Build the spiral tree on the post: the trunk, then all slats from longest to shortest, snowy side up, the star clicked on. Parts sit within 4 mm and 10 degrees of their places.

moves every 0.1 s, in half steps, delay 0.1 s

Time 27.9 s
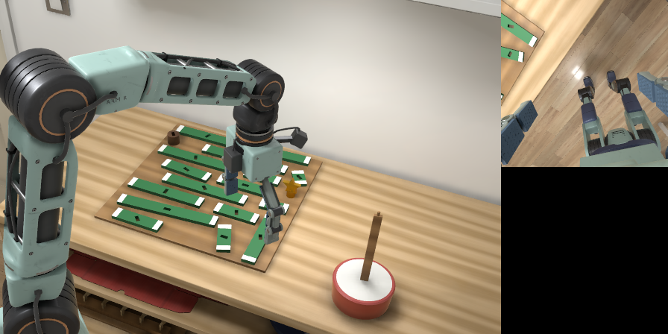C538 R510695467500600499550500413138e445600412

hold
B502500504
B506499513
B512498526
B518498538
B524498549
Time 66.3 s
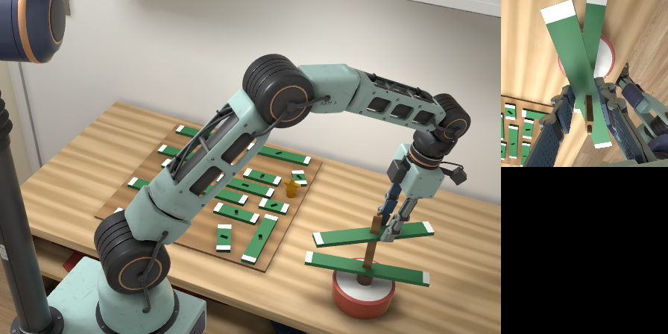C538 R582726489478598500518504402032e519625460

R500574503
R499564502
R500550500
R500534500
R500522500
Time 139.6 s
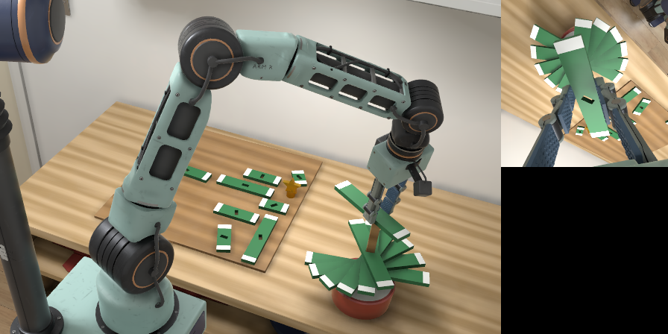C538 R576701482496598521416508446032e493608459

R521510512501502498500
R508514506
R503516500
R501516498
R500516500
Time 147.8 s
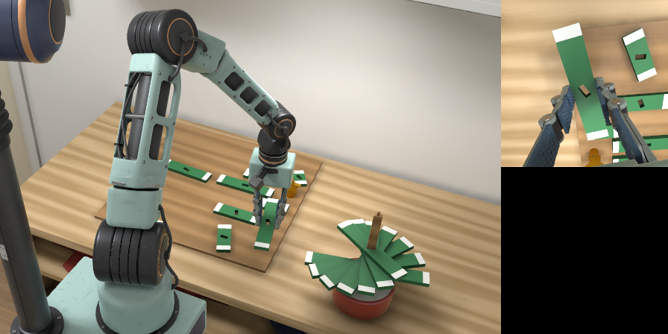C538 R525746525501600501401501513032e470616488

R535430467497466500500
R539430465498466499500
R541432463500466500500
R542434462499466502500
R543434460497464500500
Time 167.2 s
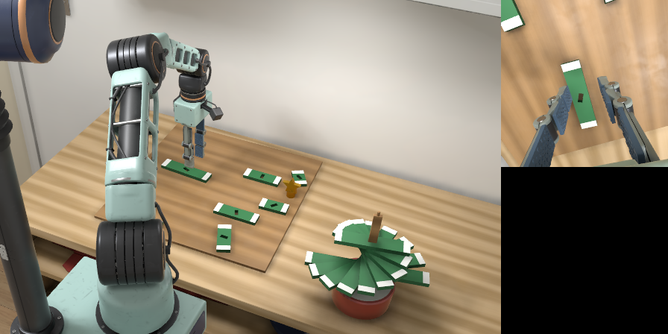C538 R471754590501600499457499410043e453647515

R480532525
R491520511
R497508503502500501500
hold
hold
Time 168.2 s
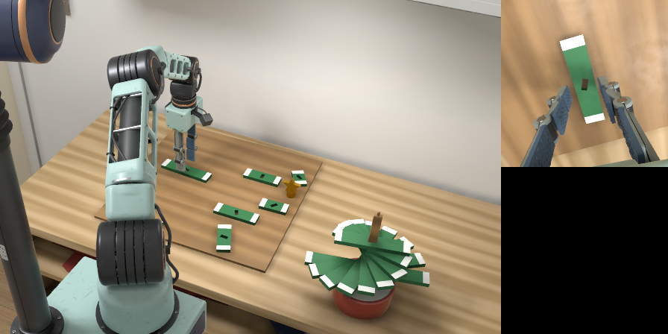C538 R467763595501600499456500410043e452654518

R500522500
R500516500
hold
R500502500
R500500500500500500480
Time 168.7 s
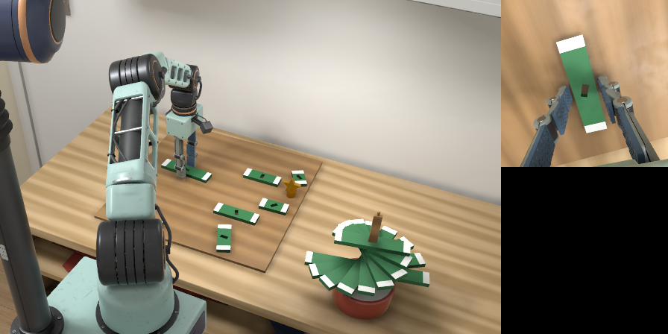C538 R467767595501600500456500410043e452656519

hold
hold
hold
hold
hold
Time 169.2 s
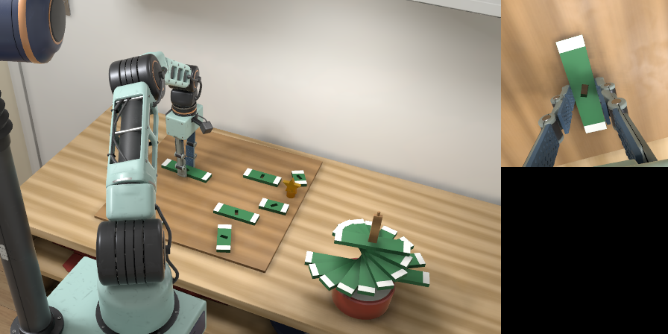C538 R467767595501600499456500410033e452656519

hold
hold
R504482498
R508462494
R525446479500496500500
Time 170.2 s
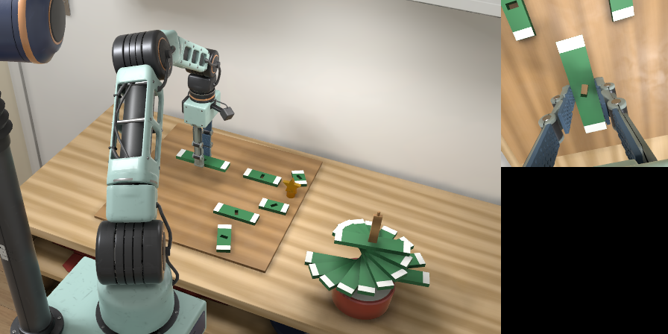C538 R485745580501600500467500406032e459635508

R571452439498488499500
R571454439497488500500
R571456439497486500500
R571458439498486499500
R571460439500486500500
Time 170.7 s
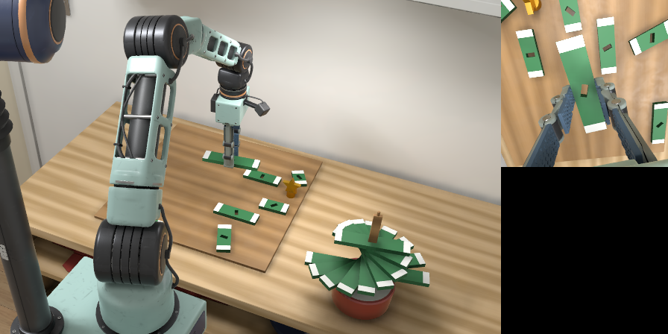C538 R503734565501600500478500402032e468622495

R571460439500488500500
R574460439498488499500
R575460437498486499500
R572464438497486500500
R572464438497488500500
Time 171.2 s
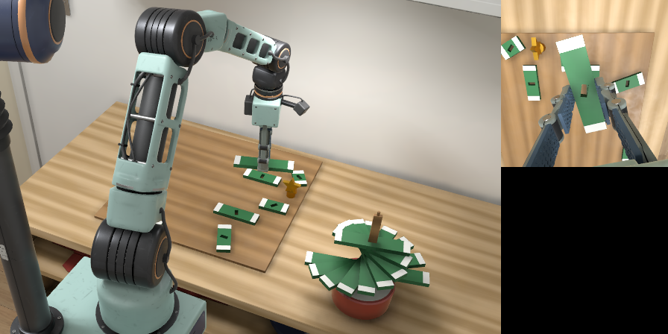C538 R525722546501600499492499400032e475615484

R574464439500488500500
R575464437500486500500
R573466436498486499500
R575466437498488499500
R572468438500488500500
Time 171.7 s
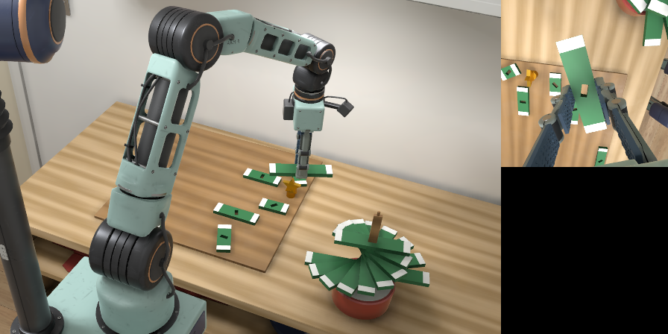C538 R543713530501600499503499400032e482611475

R576468436500486500500
R575468437498486499500
R573470436498488499500
R573470436498490499500
R575472437500490500500
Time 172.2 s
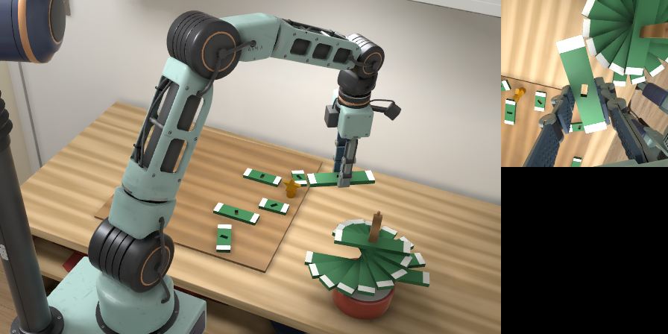C538 R564705512501600499515499401032e490611470

R567478444
R557484453
R540490468
R525496479
R513498487
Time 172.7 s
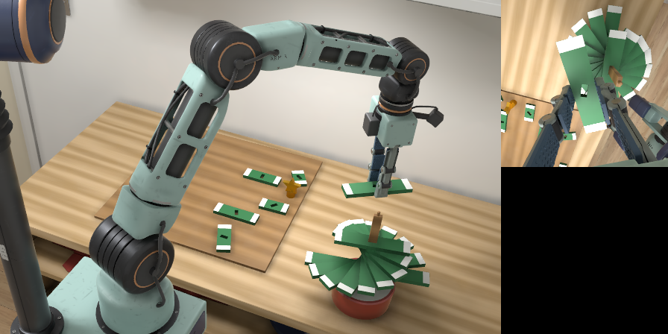C538 R577701501500600499518499402032e498613468

hold
hold
hold
R497500485
R494502466
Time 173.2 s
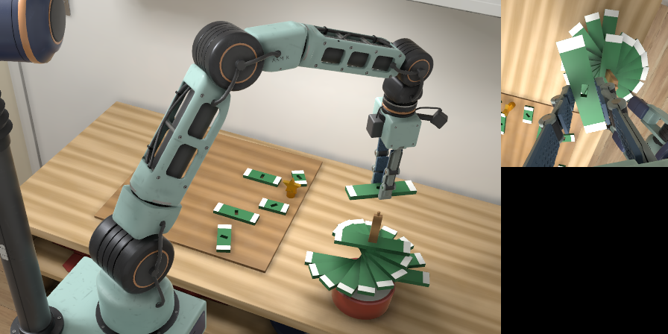C538 R578701498500600499518499402032e497613467

R491502454
R491504451
R493506461
R496510473500498500500
R497512487
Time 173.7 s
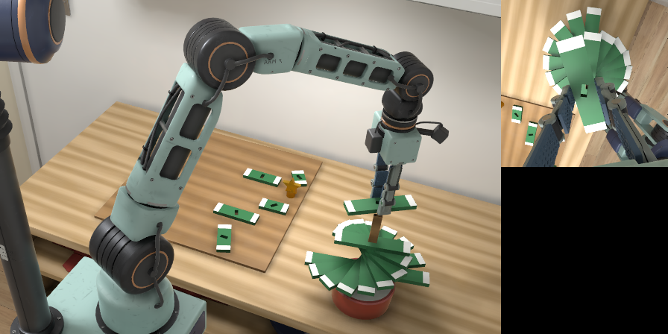C538 R576702488500600500518500402032e494610462

R500514497
R502514501
R500514500
R500512500
R500512500
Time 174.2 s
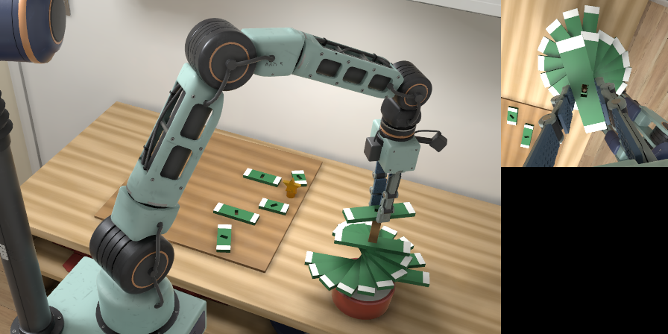C538 R576706488500600499519499402032e495610462

R500508500
hold
hold
R500514500
R500530500
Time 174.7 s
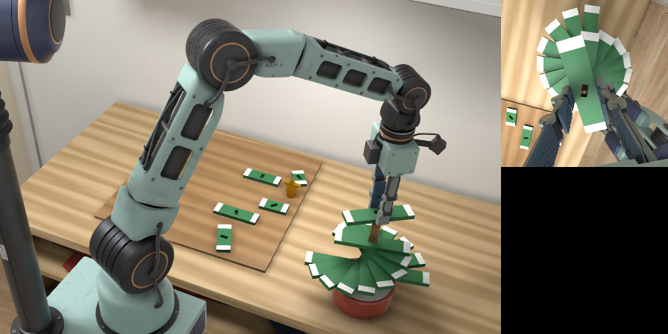C538 R576709488500600499519499402032e496611463

R500546500
R500556500
R500556500
R500544500
R499530502e506508515
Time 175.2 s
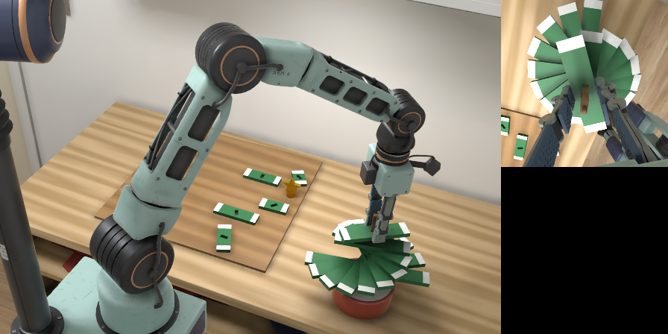C538 R576722488500600499519499402032e499613466

R499520502
R500510500
hold
R500500500
hold
R500500500500500500510
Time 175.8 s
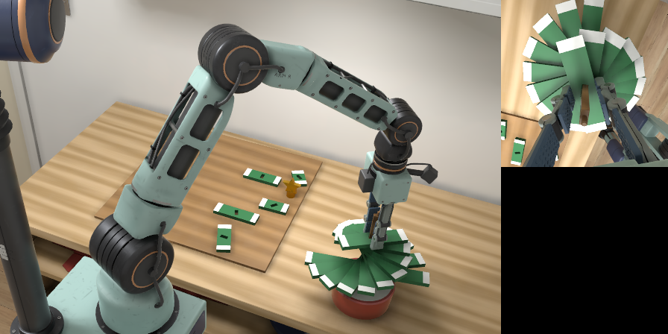C538 R576724488500600499519499402032e500614467

hold
hold
hold
R497498500
R483490496
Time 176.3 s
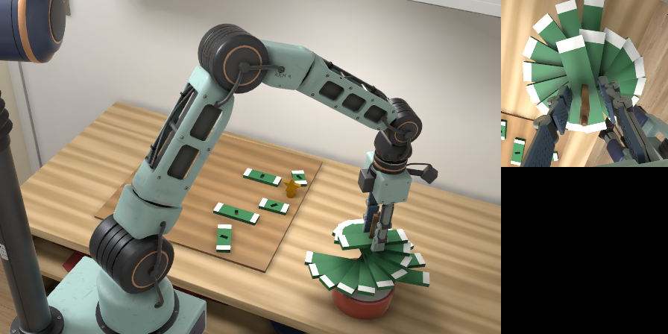C538 R576724488500600499519499402043e499614467

R465480495
R448474494
R436474496500502500500
R419484511500506500500
R404494522499510502500
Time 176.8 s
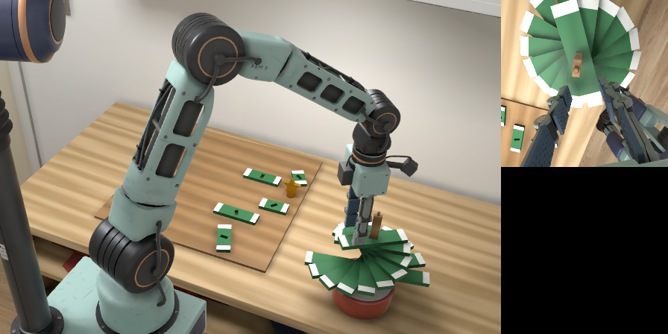C538 R560719488501600500517500401043e487606461

R399506531499512502500
R398512535499514502500
R400516539499514502500
R402518541500514503500
R403522542502512501500
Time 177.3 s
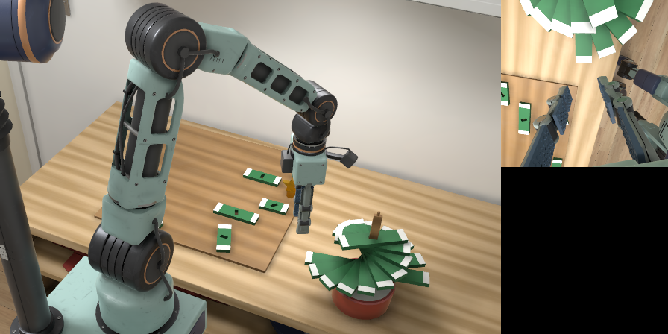C538 R533722498501600499504499400043e474602455

R402524543502514501500
R402524543500514503500
R405524543500514503500
R406526544502514501500
R405528546500514500500
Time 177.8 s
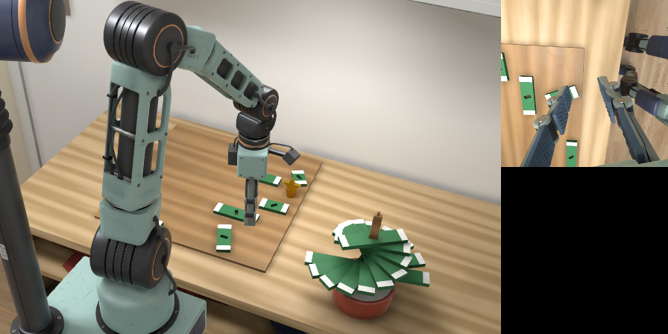C538 R506729510501600500491500400043e468601455

R405530546500514500500
R406532547502514501500
R408532546500514503500
R409532544500512503500
R408534546502512501500
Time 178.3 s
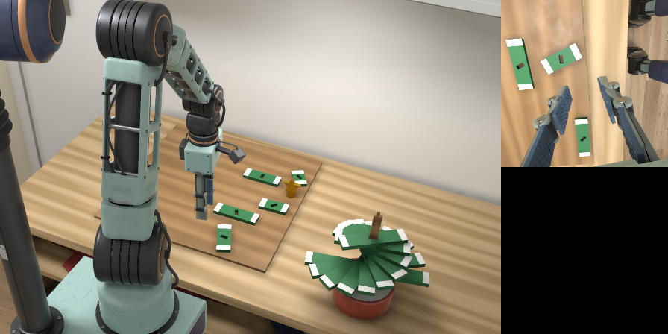C538 R478739524501600499477499403043e462604465

R409534547502514501500
R411536545502514501500
R412540547502514501500
R412542547502512501500
R413544545502510501500
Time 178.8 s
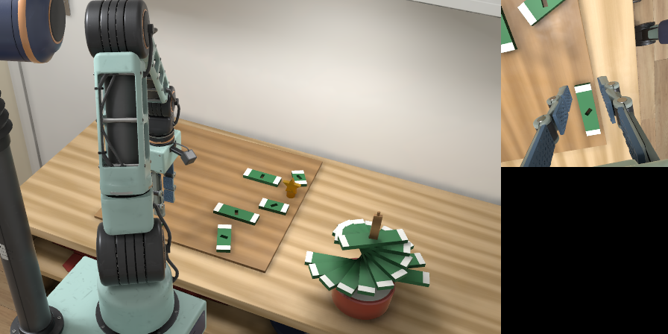C538 R453750537501600499465500406043e452611480

R424544539502508501500
R440542531
R462534521
R479528513
R492516506
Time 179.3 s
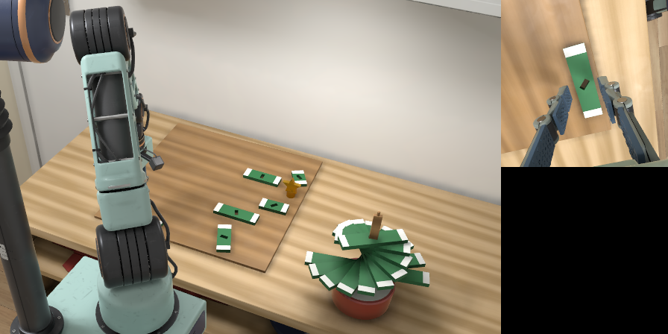C538 R441759544501600499463500407043e444619490

hold
hold
hold
R501510498
R501520498
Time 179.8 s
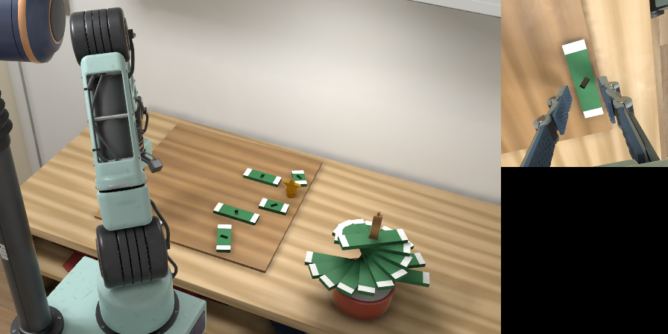C538 R441761544501600500463500407043e444620491

R501526498
R500528500
R500522500
R500516500
hold
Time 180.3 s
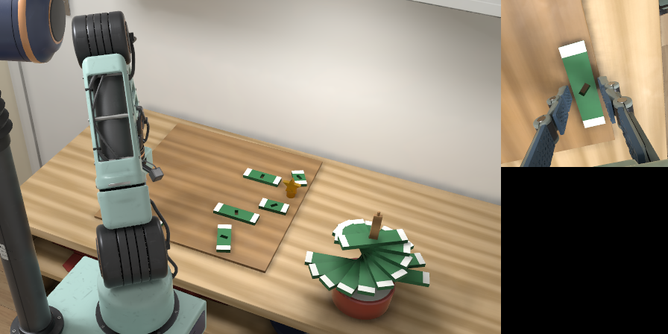C538 R441767543501600500463500407043e443623495

hold
R500500500500500500480
hold
hold
hold
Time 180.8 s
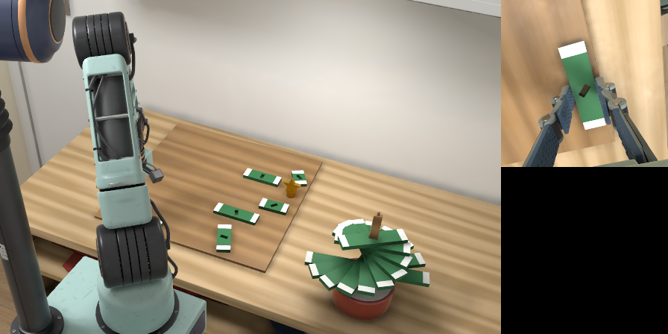C538 R441767543501600500463500407033e443623495

hold
hold
hold
hold
R503482500
R511460496500498500500
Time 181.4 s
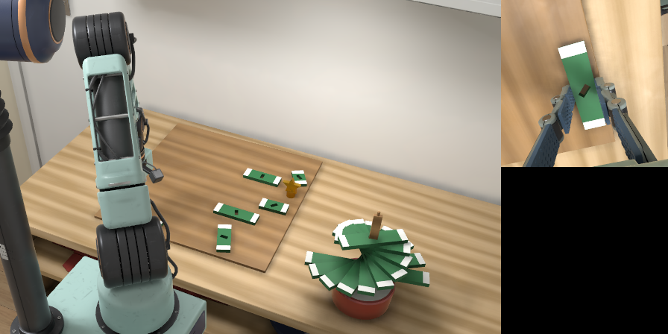C538 R441766544501600500463500407032e443622494

R533442488500492500500
R557434482500488500500
R572434476499484502500
R580440472498480499500
R585444472498478499500
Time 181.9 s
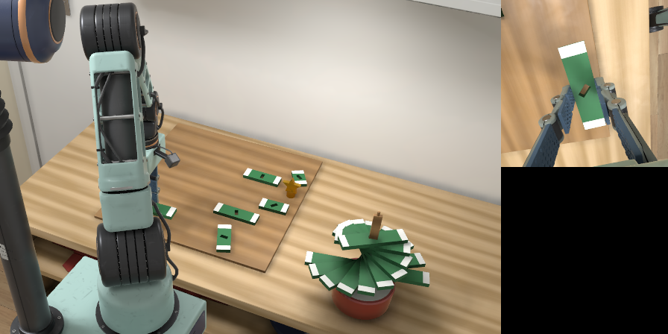C538 R454750539500600500473500404032e454611481

R588446472498478499500
R589450470498478499500
R589452470498478499500
R589456470498478499500
R591456471498478499500
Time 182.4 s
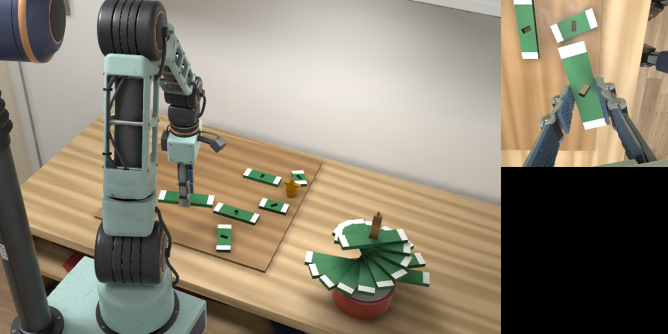C538 R479736531500600500494500400032e464604468

R591458471498480499500
R592458470500480500500
R591458471500478500500
R594458471500478497500
R592462470500478497500
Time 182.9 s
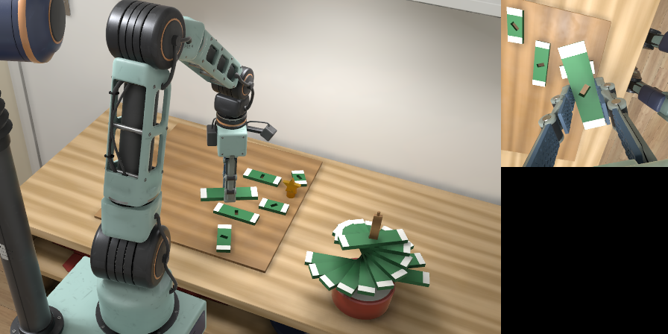C538 R504724523500600500514500401032e469602459

R594462471498478499500
R595462470498480499500
R592464470498478499500
R592466470500478500500
R595466470500478500500
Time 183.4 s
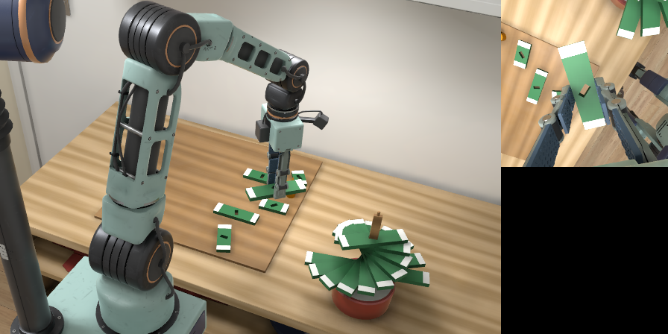C538 R533712513500600500536500407032e476603459

R595466470498478499500
R594468468500480497500
R596468468500482497500
R594470468500484500500
R584476473500488500500
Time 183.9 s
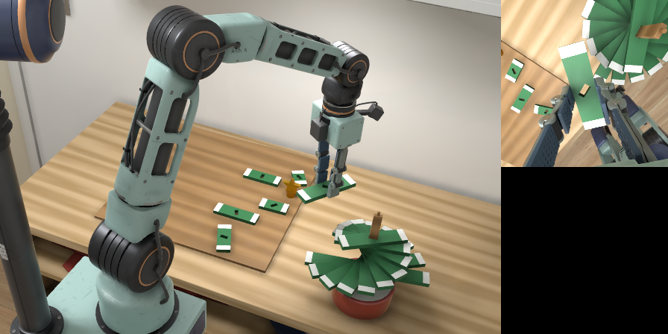C538 R559703504500600499553499415032e486606462

R573482477
R552490484
R533494488
R517498496
hold
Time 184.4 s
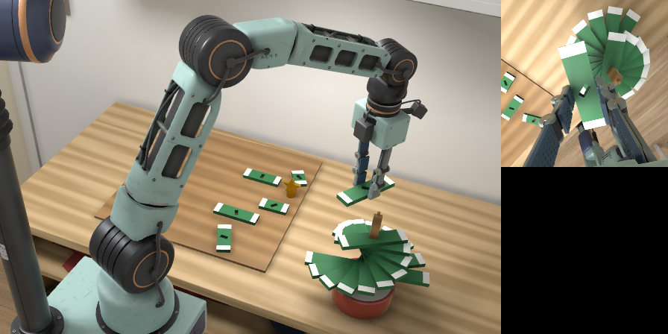C538 R571700500500600499555499416032e494610464

R500500500
hold
R500500497
R506500484
R513500469
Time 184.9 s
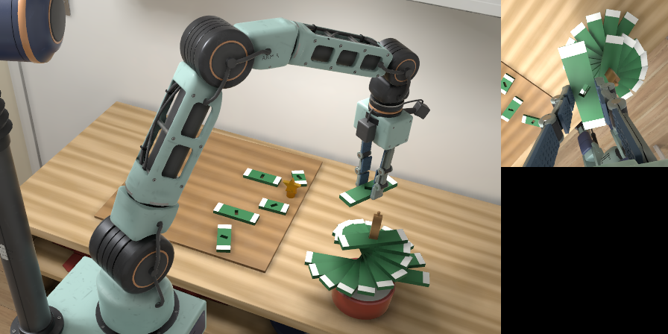C538 R572700500500600499555499416032e494610463

R516502456
R515506453
R512508463
R509510476
R505512488
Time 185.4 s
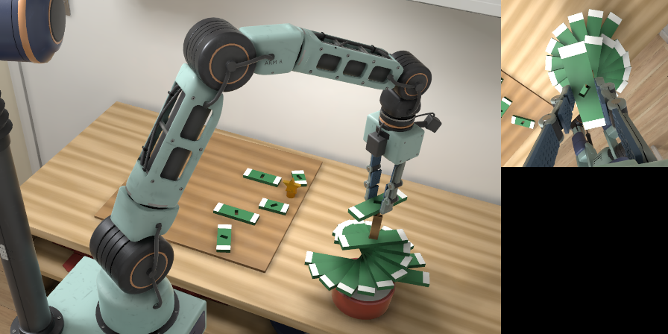C538 R576702489500600500555499416032e495609460

R501514496
R500514500
R499514502
R499512502
R500512500
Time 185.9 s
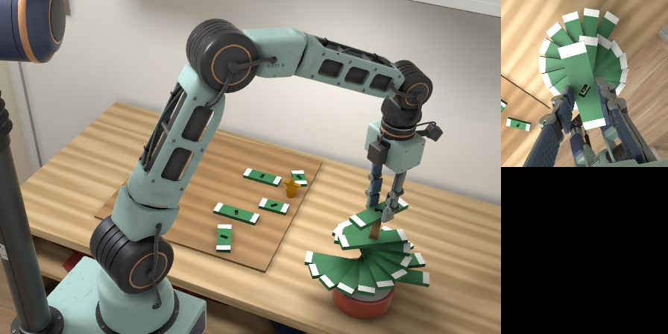C538 R576706488500600499555499416032e496610461

hold
hold
R500500500
hold
R500504500
R500520500
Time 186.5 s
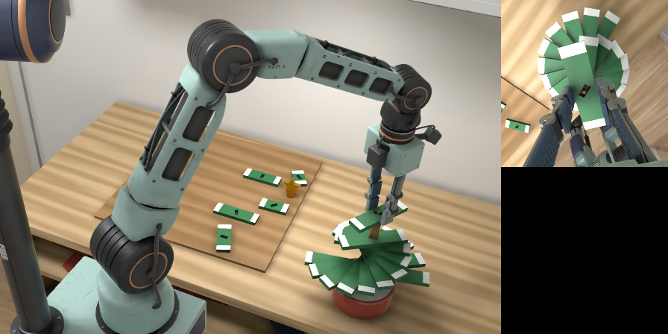C538 R576707488500600499555499416032e496610461

R499538502
R502552501
R500556500
R500546500
R500530500
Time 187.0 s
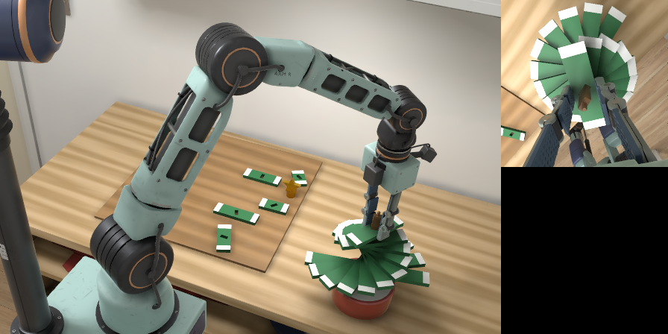C538 R576720488500600499555499416032e500613464

R498514499
hold
hold
R502500501500500500510
hold
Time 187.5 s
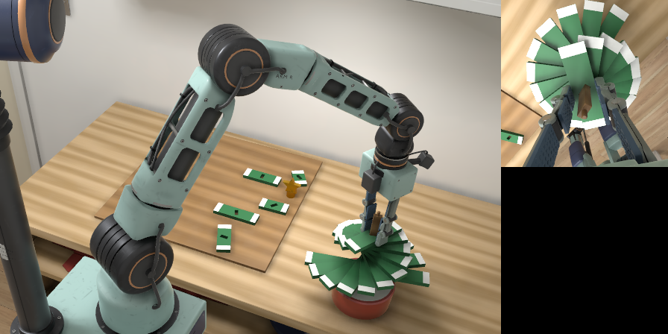C538 R576722488500600499555499416032e500613464

R500500500
hold
R495490496
R485476490
R469466490500502500500
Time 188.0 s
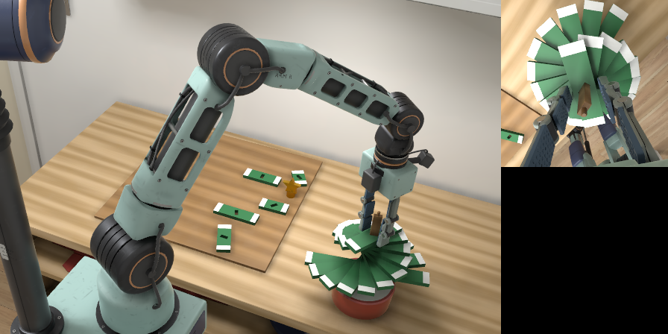C538 R574718487500600499555499416043e498612463

R454462496500508500500
R439472512500514500500
R424486533500522500500
R417504551499526502500
R418518562499528502500
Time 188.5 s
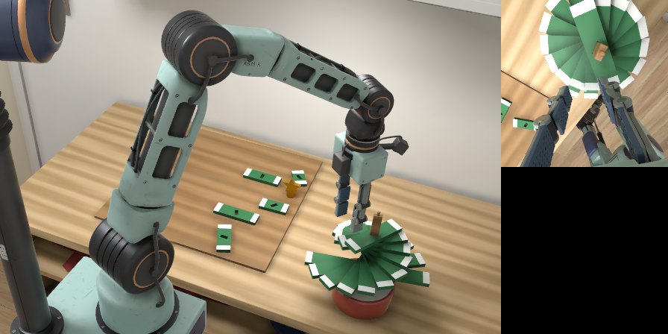C538 R555714495501600499538499408043e485605458

R423528568499530502500
R427534569500530500500
R430540569502530501500
R431542570502530501500
R433544572502530501500
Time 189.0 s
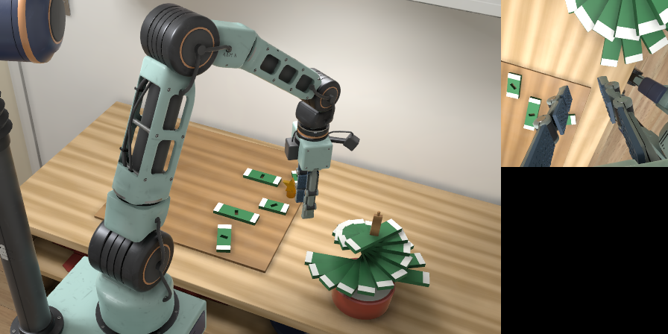C538 R535725514501600499511499401043e479606465

R436546571502530501500
R437550570502530501500
R440552570502530501500
R440552570502530501500
R441554571500528500500
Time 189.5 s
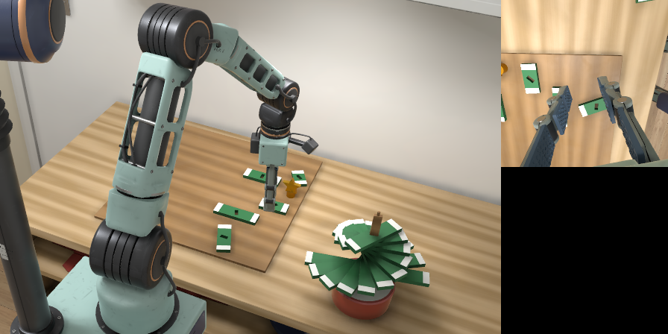C538 R518739534500600499482499402043e476612479

R444558571501528498500
R447560568503528500500
R450560560502524501500
R461556551502514501500
R472548537503506500500
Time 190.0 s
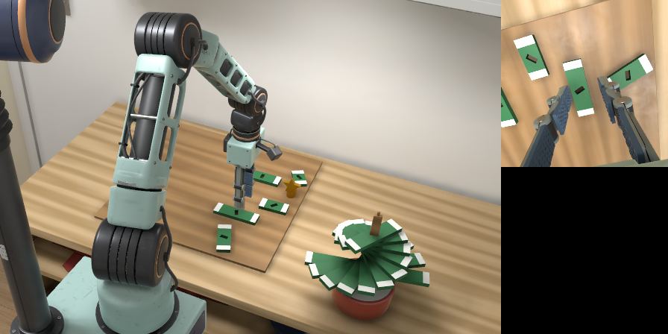C538 R506754549500600499464499407043e471623496

R483538520
R492524509
hold
hold
hold
